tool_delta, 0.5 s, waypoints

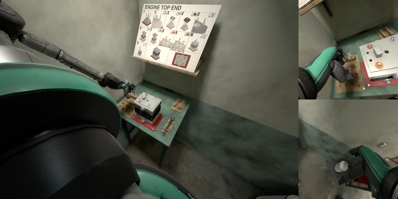R 576 147 -108, 0 100 0, 68 0 73, 96, tips 15 -12 123, 21 106 124, 4 106 125, -13 107 122, -28 104 102. L -122 467 507, 23 97 -4, -36 5 -93, 15, tips 18 -26 107, 17 -68 108, 6 -43 74, -10 -40 66, -21 -39 59. Base. Head 43 45. Camera 640, 0 71 70, 100 1 0

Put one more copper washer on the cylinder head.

R500500500 L455502523515498432499t500500500i500500500m500500500r500500500l500500500 B500500500
